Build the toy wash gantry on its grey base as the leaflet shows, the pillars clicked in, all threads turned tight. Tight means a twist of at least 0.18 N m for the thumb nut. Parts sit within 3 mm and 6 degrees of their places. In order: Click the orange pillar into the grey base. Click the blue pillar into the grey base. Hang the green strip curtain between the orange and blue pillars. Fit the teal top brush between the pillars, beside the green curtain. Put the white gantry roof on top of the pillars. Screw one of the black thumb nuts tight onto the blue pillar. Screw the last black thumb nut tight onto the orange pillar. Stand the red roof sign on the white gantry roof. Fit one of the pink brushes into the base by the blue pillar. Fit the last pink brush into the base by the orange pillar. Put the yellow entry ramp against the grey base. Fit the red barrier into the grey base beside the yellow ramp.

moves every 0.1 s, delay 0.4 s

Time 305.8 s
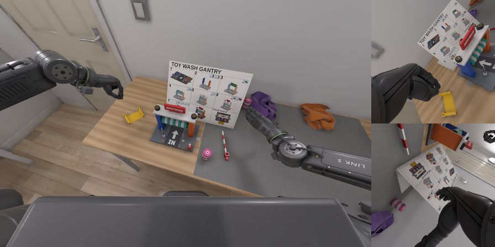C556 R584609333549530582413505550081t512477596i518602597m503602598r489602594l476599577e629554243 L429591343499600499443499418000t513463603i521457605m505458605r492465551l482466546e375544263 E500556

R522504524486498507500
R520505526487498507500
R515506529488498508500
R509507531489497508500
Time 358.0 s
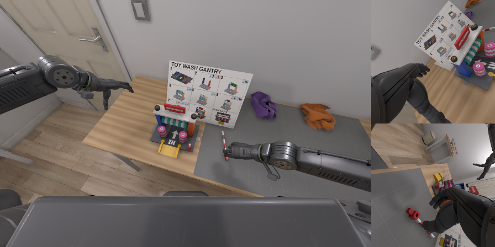C556 R551637299501591542400500503038t513514604i520565605m505565605r492534556l482533550e628562246 L430592343500600499442499418081t512523595i518398596m503397597r489397594l476403579e375543263 E500556

hold
hold
hold
R500503501
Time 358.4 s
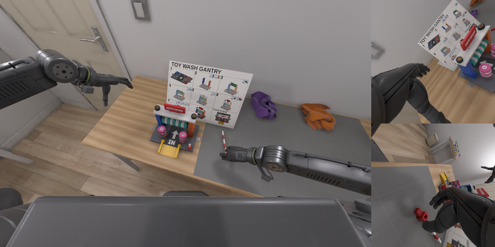C556 R551643300501591542400500502038t513514604i520565605m505565605r492534556l482533550e627565247 L430591344500600500443500418081t512523595i518398596m503397597r489397594l476403579e375543263 E500556

R500507503
R500512506
R500516508
R500516507
R500513505
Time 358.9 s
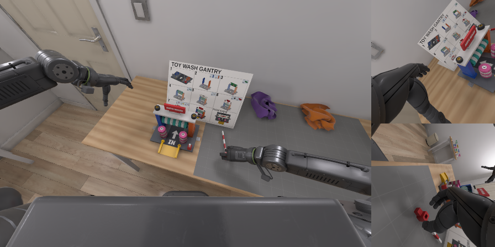C556 R551644300501591542400500502038t513514604i520565605m505565605r492534556l482533550e627565248 L430591344500600500443500418081t512523595i518398596m503397597r489397594l476403579e375543263 E500556

R500507503
hold
hold
hold
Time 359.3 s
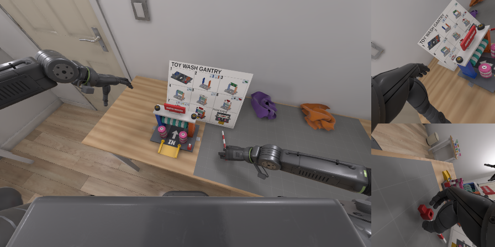C556 R551649303501591542400500502038t513514604i520565605m505565605r492534556l482533550e625570250 L430591344500600500443500418081t512523595i518398596m503397597r489397594l476403579e375543263 E500556

Rt500503500i500498500m500497500
Rt500505500i500496500m500495500
Rt500505500i500496500m500494500
Rt500504500i500496500m500495500
Rt500504500i500496500m500494500
Ri500496500m500494500
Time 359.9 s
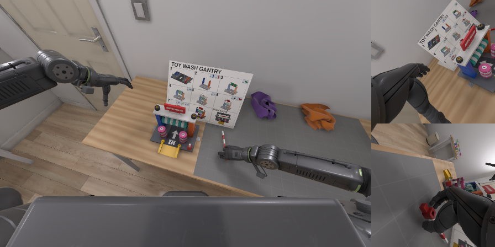C556 R551650303501591542400500502037t513515604i520564605m505564605r492534556l482533550e625571250 L430591344500600500443500418081t512523595i518398596m503397597r489397594l476403579e375543263 E500556

Rt500504500i500496500m500494500
Rt500504500i500496500m500494500
Rt500504500i500496500m500494499
Rt499499500i500496500m500499499
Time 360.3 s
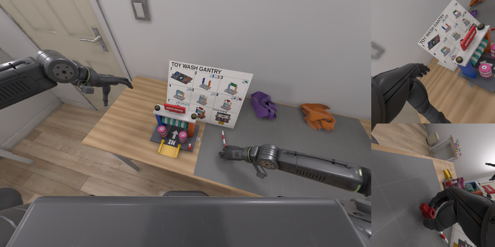C556 R551650303501591542400500502026t513520604i520559605m505557606r492534556l482533550e625571250 L430591344500600500443500418081t512523595i518398596m503397597r489397594l476403579e375543263 E500556

Ri500496500
Ri500496500
Ri500495500
Rt500504500i500500499
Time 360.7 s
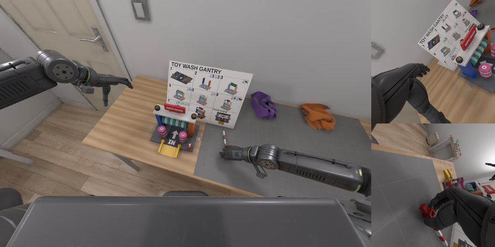C556 R551650303501591542400500502018t513522605i520554605m506552606r492534556l482533550e625571250 L430591344500600500443500418081t512523595i518398596m503397597r489397594l476403579e375543263 E500556

Rt501512498i499497499m500496499r500500499l500500499
Rt502520494i499494497m499492497r500500497l500500498
R500498499t503522492i498490496m499490495l501500498
R500493499l501501498
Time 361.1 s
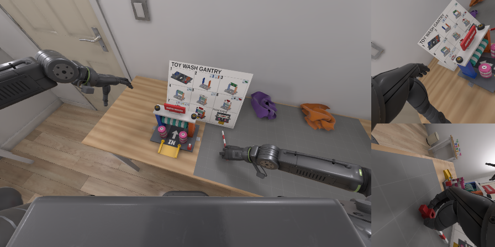C556 R551650303501591542400500502018t512520605i520551605m506552605r492534556l482533550e625571250 L430591344500600500443500418081t512523595i518398596m503397597r489397594l476403579e375543263 E500556

R500486499501499500500i498488496m499488495r500500498l501501498
R498479497501495500500r500500498
R496476495500490500500t502521493m500489496r500500498l500500498
R492477492500486500500
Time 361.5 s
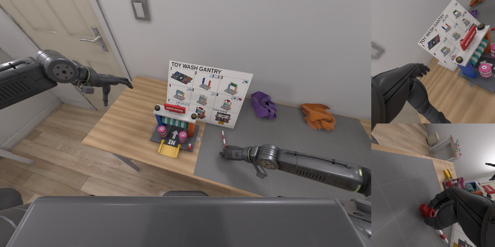C556 R551650303501591542400500502015t513524604i520551605m505552605r492534554l482533548e625571250 L430591344500600500443500418081t512523595i518398596m503397597r489397594l476403579e375543263 E500556

R489481490500483500500r500500498l500500498
R487484489500480500500
R487486489500478500500
R487487489500478501500t501522493i498490496m499490495r500501498l500501499
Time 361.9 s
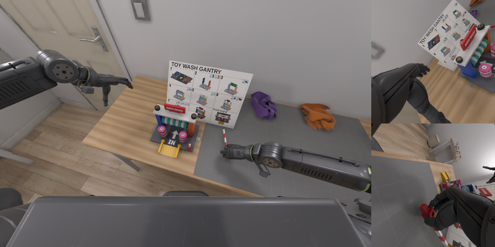C556 R550644303499590543400501497015t513523604i520551605m504550605r492534551l483534546e626567250 L430591344500600500443500418081t512523595i518398596m503397597r489397594l476403579e375543263 E500556

R487488489500477501500
R487489489500477501500
R487489490500477500500e496503515
R488490490500478500500e495504515
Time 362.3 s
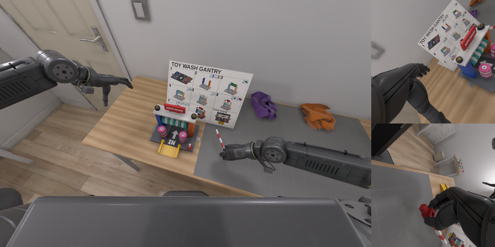C556 R546638299490590541403501475015t513523604i520550605m506551605r492534550l482534544e627565251 L430591344500600500443500418081t512523595i518398596m503397597r489397594l476403579e375543263 E500556

R488490491500478500500r499501499l500501499
R488491491500478500500
R486491492500478500500
R485492492500478499500
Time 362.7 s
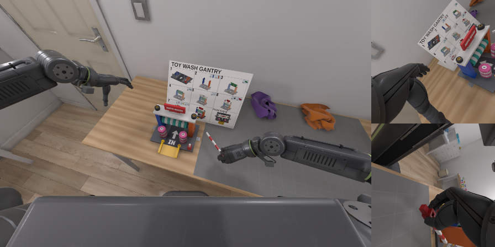C556 R541634295478590537415500447015t512523605i519550605m506551605r492535548l482534544e625566256 L430591344500600500443500418081t512523595i518398596m503397597r489397594l476403579e375543263 E500556

R484492493500478499500
R482492494500478500500
R481492496500478500500
R477494498500478500500
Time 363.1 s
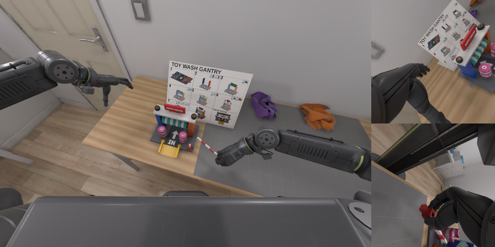C556 R537632293470590530429500429015t512523605i519550605m506551605r491535547l482535543e623568259 L430592344500600500443500418081t512523595i518398596m503397597r489397594l476403579e375543263 E500556

R473495502500478500500
R465497511500482500500
R458498522500487500500e459516546
R456498534e456507548
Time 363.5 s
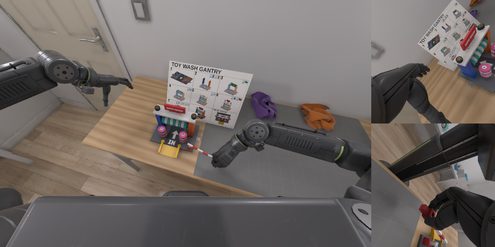C556 R531629290463590522450501413015t512523605i519550605m506551605r491535547l482535543e619573268 L430592344500600500443500418081t512523595i518398596m503397597r489397594l476403579e375543263 E500556

R459498543e457498546
R466501545e461493539
R474505541e466492531
R484511527e477495519
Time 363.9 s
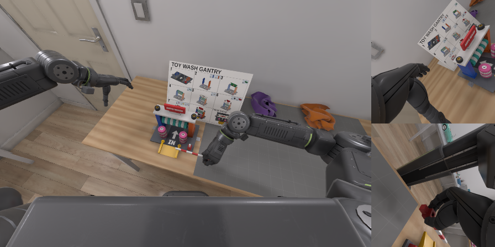C556 R520628293459590513471500404015t512523605i519550605m506551605r491535547l482535543e608579281 L430591344500600500443500418081t512523595i518398596m503397597r489397594l476403579e375543263 E500556

R493514514
R499512504
hold
hold
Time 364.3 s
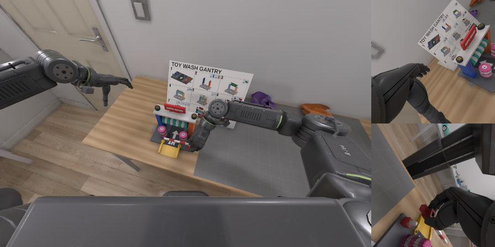C556 R507628308459591511474500404015t512523605i519550605m506551605r491535547l482535543e594578295 L430591344500600500443500418081t512523595i518398596m503397597r489397594l476403579e376543263 E500556

R501500499
hold
hold
hold
